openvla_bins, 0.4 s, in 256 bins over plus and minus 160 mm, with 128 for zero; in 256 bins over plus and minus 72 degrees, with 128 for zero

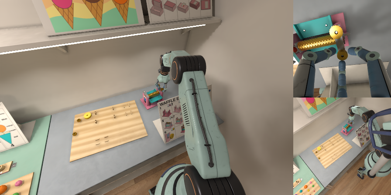R 129 -73 913, 0 69 73, 97 16 -16, 33, tips 0 -25 147, 21 12 147, -21 12 146. Base. Camera 754, 0 -69 -72

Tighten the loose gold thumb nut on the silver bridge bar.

128 128 128 127 75 72 60 128 128 128 129 129 128 128 128 128 128 128 128
